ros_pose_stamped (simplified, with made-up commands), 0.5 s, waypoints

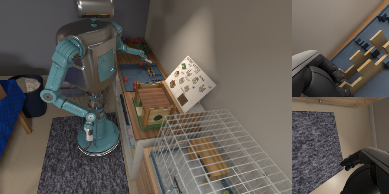R 156 -361 732, -53 -18 -83, 74 -57 -35, 96, tips 15 -12 123, 21 106 124, 4 106 125. L 222 705 843, 5 5 -100, -80 -60 -7, 1, tips 16 -38 124, 21 -54 125, 4 -54 126. Base. Camera 678 -838 1774, -20 73 -65, 91 38 15
right_pose: {position: {x: 0.1556, y: -0.3608, z: 0.7321}, orientation: {x: -0.838, y: -0.459, z: 0.289, w: 0.051}}
right_gripper: {position: 0.0960}
right_thumb: {thumb_x: 0.0151, thumb_y: -0.0120, thumb_z: 0.1231}
right_index: {index_x: 0.0212, index_y: 0.1056, index_z: 0.1243}
right_middle: {middle_x: 0.0041, middle_y: 0.1063, middle_z: 0.1253}
left_pose: {position: {x: 0.2219, y: 0.7049, z: 0.8429}, orientation: {x: -0.895, y: 0.445, z: -0.011, w: 0.032}}
left_gripper: {position: 0.0006}
left_thumb: {thumb_x: 0.0155, thumb_y: -0.0382, thumb_z: 0.1239}
left_index: {index_x: 0.0210, index_y: -0.0537, index_z: 0.1248}
left_middle: {middle_x: 0.0042, middle_y: -0.0538, middle_z: 0.1256}
base: {forward: 0.0000, left: 0.0000, turn_left: 0.000}

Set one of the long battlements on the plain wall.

right_thumb: {thumb_x: 0.0150, thumb_y: -0.0120, thumb_z: 0.1231}
right_middle: {middle_x: 0.0040, middle_y: 0.1063, middle_z: 0.1253}
left_pose: {position: {x: 0.2308, y: 0.6908, z: 0.9062}, orientation: {x: -0.895, y: 0.445, z: -0.012, w: 0.032}}
left_gripper: {position: 0.0000}
left_thumb: {thumb_x: 0.0173, thumb_y: -0.0565, thumb_z: 0.1173}
left_index: {index_x: 0.0204, index_y: -0.0435, index_z: 0.1206}
left_middle: {middle_x: 0.0046, middle_y: -0.0459, middle_z: 0.1218}
